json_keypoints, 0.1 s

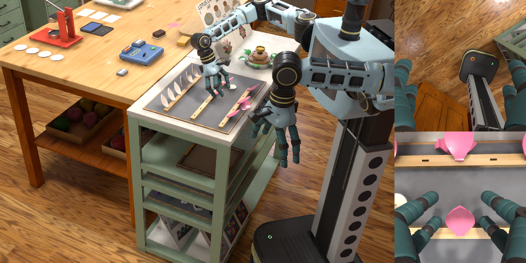R 342 -371 920, -35 27 -90, 64 77 -2, 50, tips 19 -34 131, 19 33 131, -19 33 131, -19 -33 131. L 431 349 1190, 0 0 -100, 24 -97 0, 112, tips 19 66 131, 19 -66 131, -19 -66 131, -19 66 131. Base. Camera 876 1212 1918, -22 -78 -59, -97 25 3
{"right": {"points": [384.2, -403.5, 1027.4, 319.8, -398.3, 920.4, 364.8, -344.4, 919.0], "thumb": [18.6, -33.5, 131.0], "index": [18.6, 32.9, 131.2], "middle": [-18.6, 33.0, 131.0], "ring": [-18.6, -32.8, 131.3]}, "left": {"points": [430.7, 348.9, 1309.7, 446.8, 284.7, 1190.0, 414.7, 412.4, 1189.5], "thumb": [18.6, 66.1, 131.0], "index": [18.6, -66.1, 131.0], "middle": [-18.6, -66.1, 131.0], "ring": [-18.6, 66.1, 131.0]}, "base": [0.0, 0.0, 0.000]}

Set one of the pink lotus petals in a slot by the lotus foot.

{"right": {"points": [384.0, -404.3, 1024.3, 319.4, -399.2, 917.3, 364.7, -344.9, 915.9], "thumb": [18.6, -33.8, 131.0], "index": [18.6, 32.7, 131.4], "middle": [-18.6, 33.4, 131.0], "ring": [-18.6, -32.7, 131.4]}, "left": {"points": [430.6, 348.9, 1309.7, 446.7, 284.7, 1189.9, 414.5, 412.4, 1189.6]}, "base": [-0.1, -0.1, 0.000]}
